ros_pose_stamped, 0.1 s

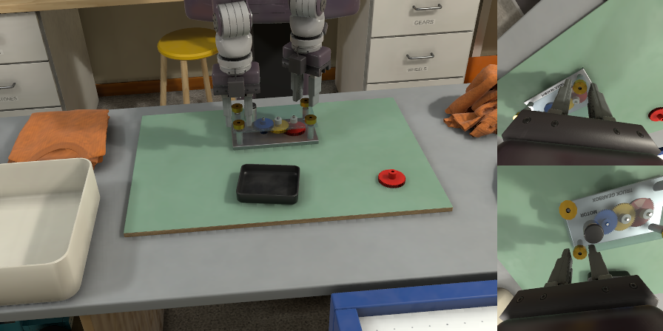R 438 -71 845, 0 0 -100, -6 100 0, 32. L 349 76 844, 0 0 -100, 58 82 0, 32. Base. Camera 1485 22 1493, -80 -6 -59, -4 100 -5
right_pose: {position: {x: 0.4379, y: -0.0707, z: 0.8447}, orientation: {x: 0.031, y: -1.000, z: 0.002, w: 0.001}}
right_gripper: {position: 0.0320}
left_pose: {position: {x: 0.3491, y: 0.0762, z: 0.8443}, orientation: {x: 0.303, y: 0.953, z: 0.000, w: 0.000}}
left_gripper: {position: 0.0320}
base: {forward: 0.0000, left: 0.0000, turn_left: 0.000}

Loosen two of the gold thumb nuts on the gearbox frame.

right_pose: {position: {x: 0.4379, y: -0.0705, z: 0.8438}, orientation: {x: -0.229, y: -0.974, z: 0.002, w: 0.002}}
left_pose: {position: {x: 0.3490, y: 0.0765, z: 0.8446}, orientation: {x: 0.539, y: 0.842, z: -0.001, w: 0.000}}
base: {forward: -0.0001, left: 0.0001, turn_left: 0.000}
